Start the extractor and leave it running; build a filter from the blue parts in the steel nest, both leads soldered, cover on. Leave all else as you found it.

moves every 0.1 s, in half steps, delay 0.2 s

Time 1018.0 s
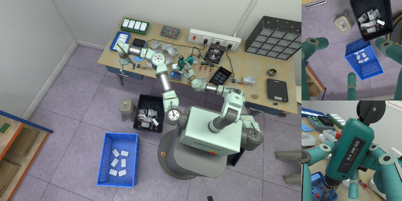C565 R570770460455503589589509544055t500461648i527517655m473521648e656750374 L454757445500600500600500498088t500552647i545474647m455474647e517699412

hold
hold
hold
hold
hold
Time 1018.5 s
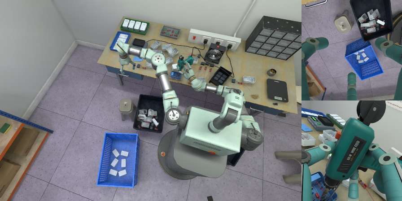C565 R570770461455503589589510544055t500461648i527517655m473521648e656750374 L454757445500600500600500498088t500552647i545474647m455474647e517699412

hold
hold
hold
hold
hold
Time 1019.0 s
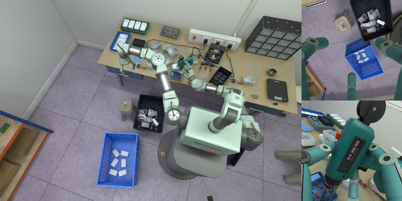C565 R570770461455503589589510544055t500461648i527517655m473521648e656750374 L454757445500600500600500498088t500552647i545474647m455474647e517699412

hold
hold
hold
hold
hold
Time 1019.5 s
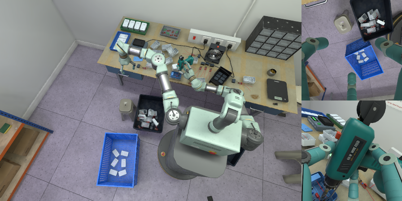C565 R570770461455503589589510544055t500461648i527517655m473521648e656750374 L454757445500600500600500498088t500552647i545474647m455474647e517699412

hold
hold
hold
hold
hold
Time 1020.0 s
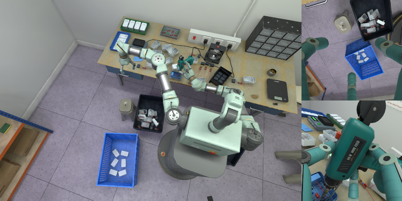C565 R570770461455503589589510544055t500461648i527517655m473521648e656750374 L454757445500600500600500498088t500552647i545474647m455474647e517699412

hold
hold
hold
hold
hold
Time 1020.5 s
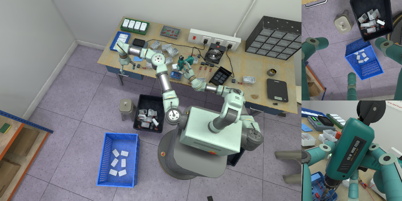C565 R570770461455503589589510544055t500461648i527517655m473521648e656750374 L454757445500600500600500498088t500552647i545474647m455474647e517699412

hold
hold
hold
hold
hold
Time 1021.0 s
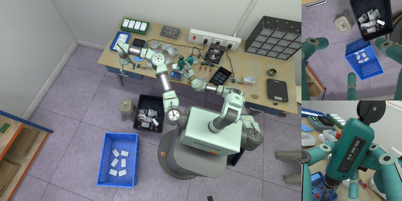C565 R570770461455503589589510544055t500461648i527517655m473521648e656750374 L454757445500600500600500498088t500552647i545474647m455474647e517699412

hold
hold
hold
hold
hold
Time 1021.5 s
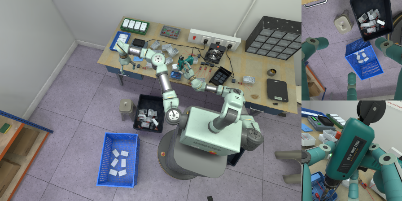C565 R570770461455503589589510544055t500461648i527517655m473521648e656750374 L454757445500600500600500498088t500552647i545474647m455474647e517699412

hold
hold
hold
hold
hold
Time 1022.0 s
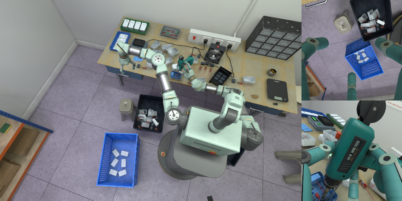C565 R570770461455503589589510544055t500461648i527517655m473521648e656750374 L454757445500600500600500498088t500552647i545474647m455474647e517699412

hold
hold
hold
hold
hold
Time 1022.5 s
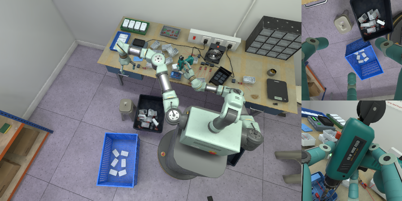C565 R570770461455503589589510544055t500461648i527517655m473521648e656750374 L454757445500600500600500498088t500552647i545474647m455474647e517699412

hold
hold
hold
hold
hold
